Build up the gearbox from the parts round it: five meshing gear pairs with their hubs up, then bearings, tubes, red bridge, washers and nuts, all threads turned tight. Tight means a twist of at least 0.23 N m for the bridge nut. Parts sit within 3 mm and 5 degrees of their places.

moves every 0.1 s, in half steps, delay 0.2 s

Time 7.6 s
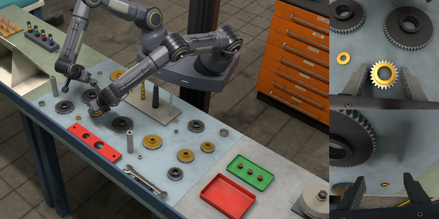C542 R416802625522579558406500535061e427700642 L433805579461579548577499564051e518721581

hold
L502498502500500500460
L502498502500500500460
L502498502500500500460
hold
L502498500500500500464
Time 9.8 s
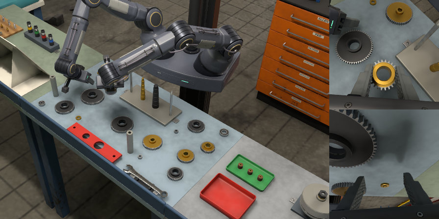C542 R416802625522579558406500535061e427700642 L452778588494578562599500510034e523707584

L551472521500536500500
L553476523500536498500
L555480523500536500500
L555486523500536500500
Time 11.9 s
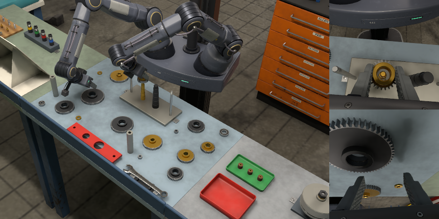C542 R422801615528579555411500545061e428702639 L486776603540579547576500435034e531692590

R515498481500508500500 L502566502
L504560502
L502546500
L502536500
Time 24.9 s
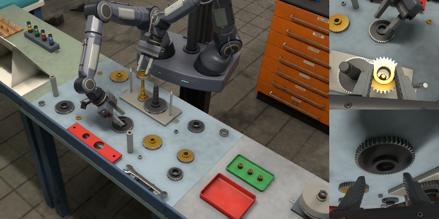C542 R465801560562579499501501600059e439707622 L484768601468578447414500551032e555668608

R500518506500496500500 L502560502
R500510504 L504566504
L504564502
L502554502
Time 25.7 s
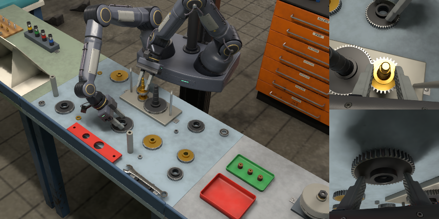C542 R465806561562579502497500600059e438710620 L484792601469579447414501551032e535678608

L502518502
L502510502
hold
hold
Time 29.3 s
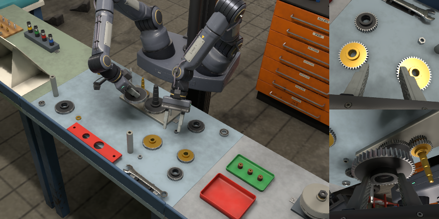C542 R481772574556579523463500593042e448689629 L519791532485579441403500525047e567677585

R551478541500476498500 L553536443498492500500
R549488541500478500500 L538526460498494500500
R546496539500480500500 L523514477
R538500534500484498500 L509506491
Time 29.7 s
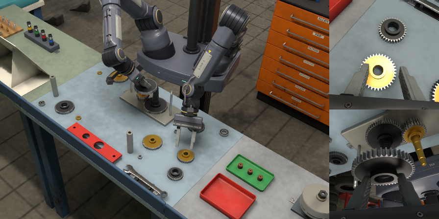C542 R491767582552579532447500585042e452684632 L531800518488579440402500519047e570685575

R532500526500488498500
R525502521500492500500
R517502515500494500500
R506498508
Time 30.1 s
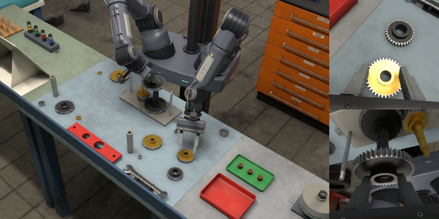C542 R499768588548579538438500578042e455682633 L533801516489579440402500518047e571687573

hold
hold
R500496502
hold
hold
L498498504
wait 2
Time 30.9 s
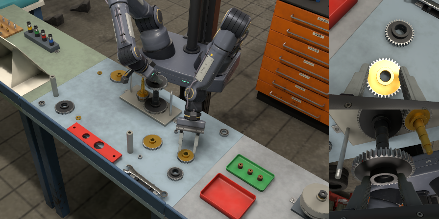C542 R501768590547579539436500577042e456682632 L532801516489579439402500518047e571687573

hold
R500510502502498498500 L500510502
R498528504 L498520504
R498546502 L498522504
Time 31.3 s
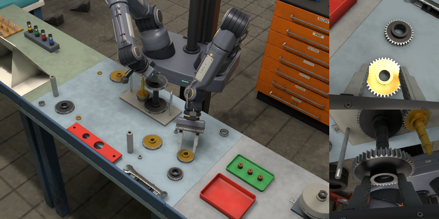C542 R501768590547579539436500577042e456682632 L532801516489579439402500518047e571687573

R498558502 L500518504500498500500
R500564502 L500508502
R500564502 L498502502
R500552502
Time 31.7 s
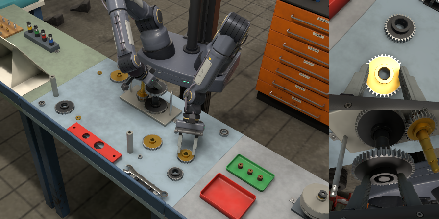C542 R501778590547578540436500577042e455686628 L532806517489579439402500518047e570690570

R498538502
R500528502e491522485
R500522504
R500520502
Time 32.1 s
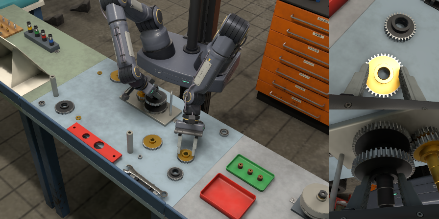C542 R501791590547579540436500577042e454692622 L532806517489579439402500518047e570690570

R500516502
R500508502
hold
hold
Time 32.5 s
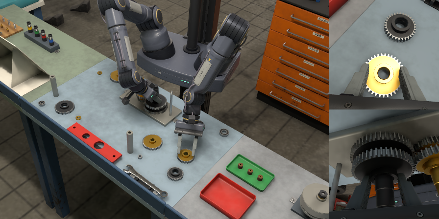C542 R501797590547579540436500577042e453696619 L532806517489579439402500518047e570690570

R500496502
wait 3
R500498502500500500513 L502498502500500500460
L502498502500500500460
L500498502500500500460
hold
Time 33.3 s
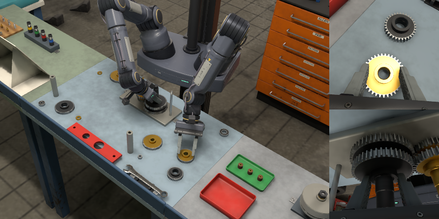C542 R501797590547579540436500577042e453696619 L532806517489579440402500518047e570690570

L500498502500500500468
hold
R496496500 L500492502
R486484493500498500500 L498474504
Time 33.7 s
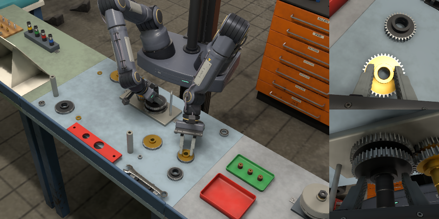C542 R501797590547579540436500577055e453696619 L532806517489579440402500518031e570690570

R467474488500492500500 L493452514498504500500
R441478492500482500500 L482434535498510500500
R420486495500474500500 L471426556500514500500
R412498499500468500500 L462428568500516500500
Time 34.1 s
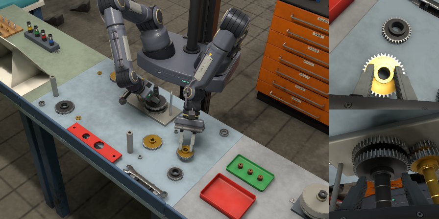C542 R495793588545579542432500574055e453695620 L531800519488579440402500520031e571686573

R410506503500464500500 L458432573500520500500
R408508506500462500500 L456432575500520500500
R408508506500464500500 L457434577500520500500
R408508504500464502500 L455436579500520500500
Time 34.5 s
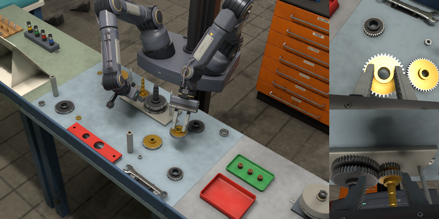C542 R476793587534578552416500555055e449699619 L522784533480579442405500533031e573675587

R410508501500464502500 L455442581500520500500
R410508501500464500500 L453450585500522502500
R408508502500464500500 L451458589498522502500
R408508502500464502500 L449466591498522500500
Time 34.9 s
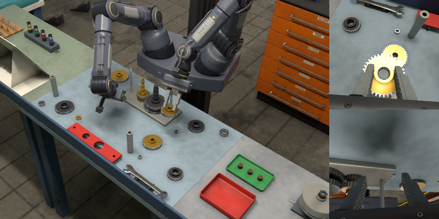C542 R456795588519578559405500530055e446704618 L513772550472579446411500547031e578668600

R410508501500464502500 L448476593500522500500
R410508501500464500500 L448486593500522500500
R408508500498462500500 L448494597500522500500
R410508499498464500500 L448502595500520500500
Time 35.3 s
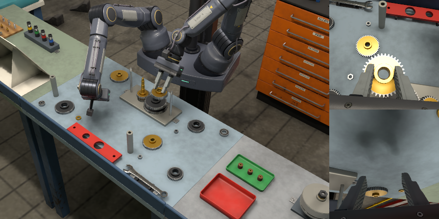C542 R435797588502578562400500503055e444708617 L501765570463579451420500561031e580665606

R412508499500464502500 L451506591500518500500
R410508499500464502500 L453510587500518502500
R412506497500464500500 L459510577500516502500
R418506499500466500500e479518509 L471506556500512500500
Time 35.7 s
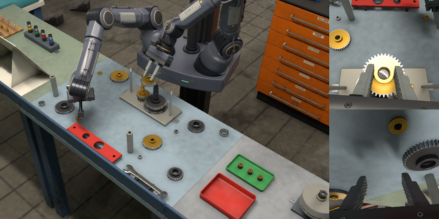C542 R415799587485578560403500475055e441712617 L490766590456579457430501572031e572665608

R430506498498472502500 L484502535500508500500
R452504499498480502500 L495498516
R470500500500486500500
R488500501
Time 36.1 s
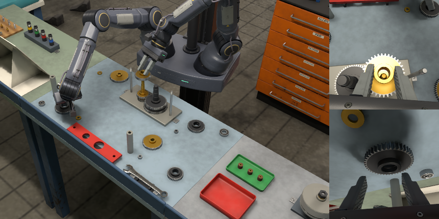C542 R398801587472579555411500454055e437715619 L484768601453579461436500577031e564665609

hold
L504498500
hold
hold
hold
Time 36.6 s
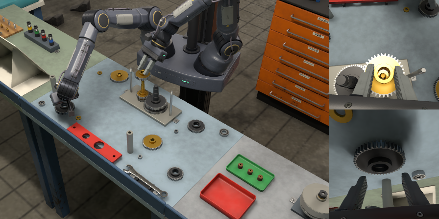C542 R395801587470579554413500450055e436716619 L484768601453579461436500577031e564665609

L504498500
hold
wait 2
R504504504500494502500 L502514502
R508512506498490500500 L502532504
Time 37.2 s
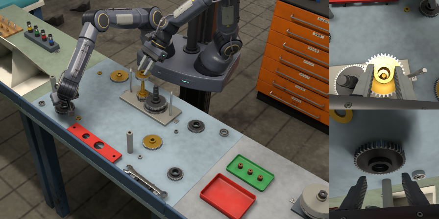C542 R395801587470579554413500450055e436716619 L484768601453579461436500577031e564665609

R508520506498492500500 L502550504
R504522504500496500500 L500560502
R502516502500498500500 L502560502
L504548502
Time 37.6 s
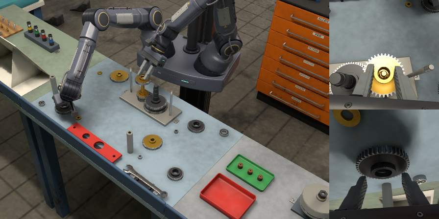C542 R396805587466579552416500446055e436715620 L484777601453579461436500577031e558667608

L504536502
L504528502
L502522502
L502520502
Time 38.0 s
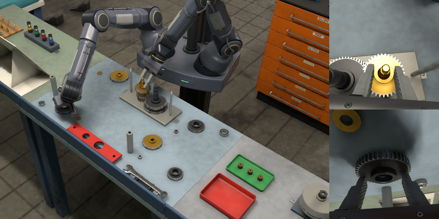C542 R396806587466579551416500445055e436716619 L484788601453579461436500577031e546673605

hold
L504500502
hold
hold
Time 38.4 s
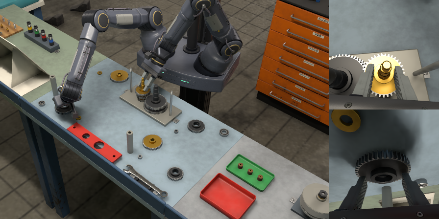C542 R396806587466579551416500445055e436716619 L484791601452579461436500577031e541676603

R502498502500500500460 L502500502502500500512
R502498502500500500460
R502498502500500500460
hold
hold
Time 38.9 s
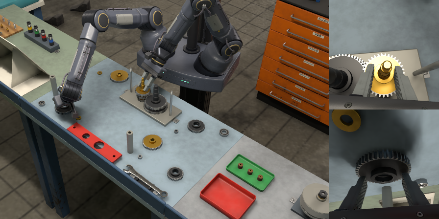C542 R396806587466579551416500445055e436716619 L484791601453579461436500577037e542676603

R502498500500500500460
R502498500500500500490
R502498500500500500490
R504486502500500500490 L506490504
R508468502 L517476511
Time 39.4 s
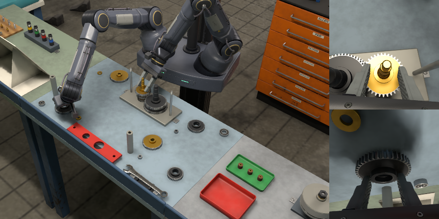C542 R396806587466579551416500445041e436716619 L484791601453579461436500577043e542676603

R528448502500508502500 L529456518498500500512
R558434504500520502500 L543436521498496500500
R584434505500530500500 L553422509500490500500
R598442504500534500500 L555418483500484500500
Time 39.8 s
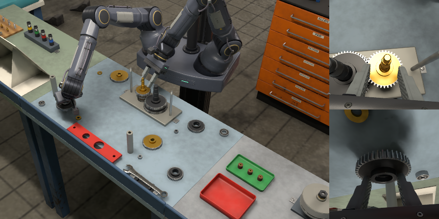C542 R400799588469579553414500449041e437712620 L488784604453579460436500577043e547672606

R602446504502536500500 L558426458500478500500
R605446506502538500500 L567438444500474500500
R605448506500538502500 L572458437500472500500
R605448506500536500500 L578476433500472500500
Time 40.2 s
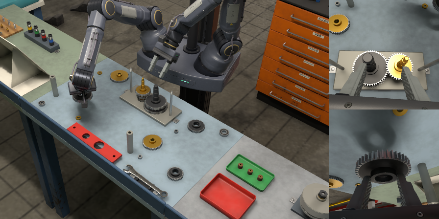C542 R421787589483579559404500473041e443703621 L500768598458579455426500567055e572664612

R604448504500536500500 L582492429500472500500
R604448504502538500500 L582502429500472500500
R604448504502538500500e517474511 L580512431498472500500
R604452504500536500500 L578526435498472498500
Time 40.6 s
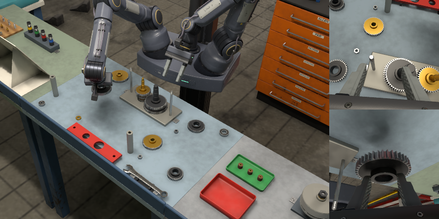C542 R443776589500579561400499501041e448696623 L517764583468579447414499551055e591663615

R604458504500536500500 L570544440500470498500
R608466503500538500500 L563564446500468500500
R608478501500538498500 L552578459498470500500
R610488501500538498500 L542590469498472500500
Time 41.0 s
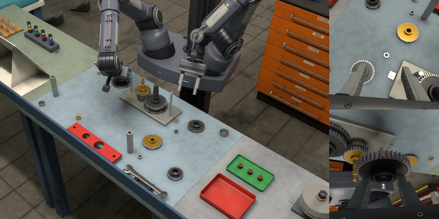C542 R466767590516579559404499528041e453689626 L534771568481579442405500530055e594664614

R606496502500538500500 L533592476500474500500
R600504500500536500500 L527586480500476500500
R588508501500530498500 L523572485498480500500
R562508502500520498500 L517550489500486500500
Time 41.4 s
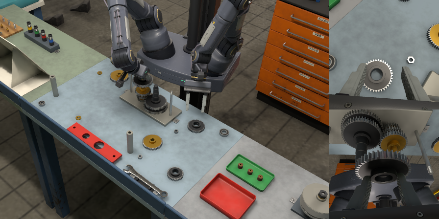C542 R489766590533579552416499554041e458684628 L542791561494579439400500510055e575669596

R536504502500512500500 L510528495500492500500
hold
L500500502
hold
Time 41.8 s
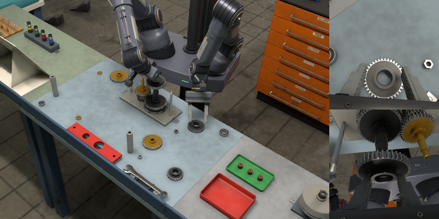C542 R501768590539579547424499565041e461683628 L546801559500579439400500501055e564679582

hold
hold
hold
L498498502
R500498502
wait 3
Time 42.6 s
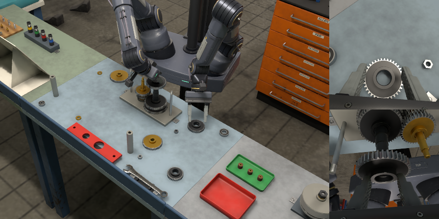C542 R501768590539579547424500565041e461683628 L545801559499579438400500501055e564680582

R500512504500500498500 L498510508
R498532504500502498500 L499520512
R498550502 L498524508
R500560502 L500520504
R500558502 L502512502
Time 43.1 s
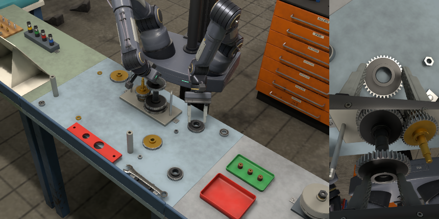C542 R501772590540579547424500565041e460684627 L545803560499579438400500501055e561682580

R500546502
R500536502
R500528502 L500498502
R500522502
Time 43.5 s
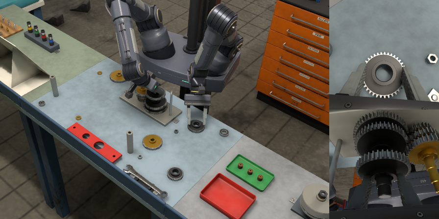C542 R501785590541579547424500565041e460689622 L545806560499579438400500501055e559685577

R500518502
R500510502
hold
hold
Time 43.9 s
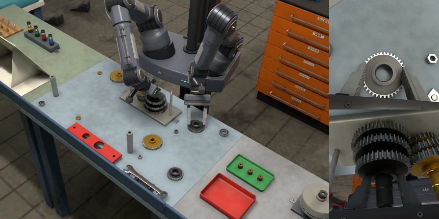C542 R501791590540579547424500565041e460692619 L545806560499579438400500501055e559685577

R500496502
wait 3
R500498502500500500512 L500500502500500500460
L500500502500500500460
L500498502500500500460
hold
hold
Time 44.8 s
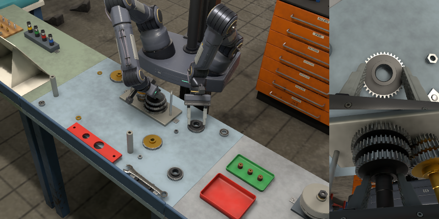C542 R501791590540579547424500565041e460693619 L545806560500579439400500501055e559686577

R500500502 L500500502500500500460
L500500502500500500490
L500500502500500500490
R498494498 L500492502500500500490
R489482489 L500474502
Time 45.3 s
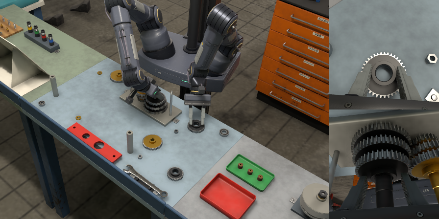C542 R501791590540579547424500565053e460693619 L545806560500579439400500501039e559685577

R483474477500506500492 L500450502
R476482465500520500500 L498422504498502500500
R473494456498530500500 L492404506498508500500
R475506455500534500500 L481398511498516500500
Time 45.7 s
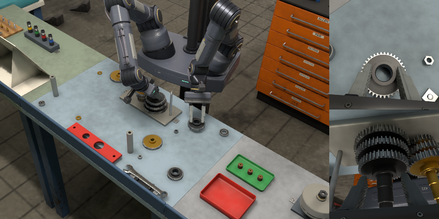C542 R499788587541578546425500567053e459692619 L545801560500579439400500501039e563680582

R477514455500536500500 L473398516498522500500
R477516455498536500500 L467398520500526502500
R479514455498536500500 L459404525500530502500
R481514455500536500500 L444414533498534500500
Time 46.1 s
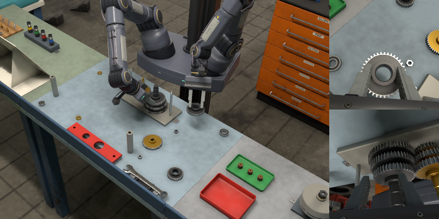C542 R493789577551578535444500583045e455695619 L541780562493579439401500511039e583666605

R485516455500536500500 L428434542498534498500
R491516456498536500500 L419460549500530500500
R495514454498536500500 L409480556500530500500
R501512454500536500500 L409498560498530500500
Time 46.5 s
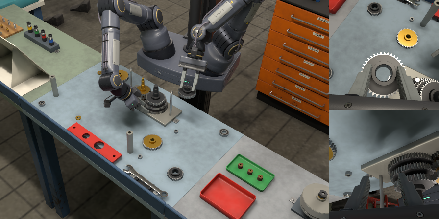C542 R489792567559578520468500595045e453699618 L530762569479579442406500534039e599664617

R505512456500536500500 L413512557500528500500
R511510455498536502500 L421526553500526500500
R515510457498536502500 L436532542500522502500
R521510455500536500500 L456528531500518502500
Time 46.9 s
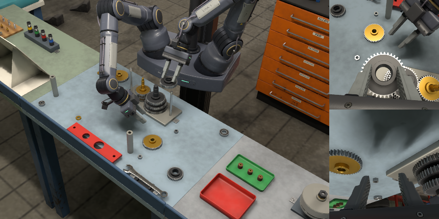C542 R489796556562578503496500600045e452701616 L510762581467579448416500554039e588663613

R523510455500534500500 L477518519500510500500
R527510454500536500500 L491508511
R528508458498534500500
R526508458498534500500
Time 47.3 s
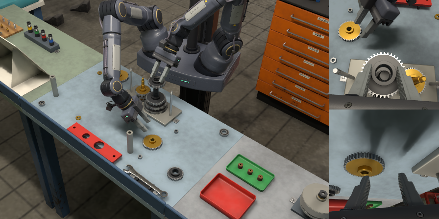C542 R492798546560579486523500597045e455702614 L499768588460579453424500565039e575664610

R520508463500530500500
R514506473500520500500
R509502485498512500500
hold
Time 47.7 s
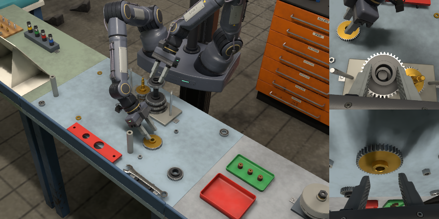C542 R498801537555579472546500589045e460702611 L499768589460579453424500565039e575664609

hold
hold
hold
R500510502 L502510502
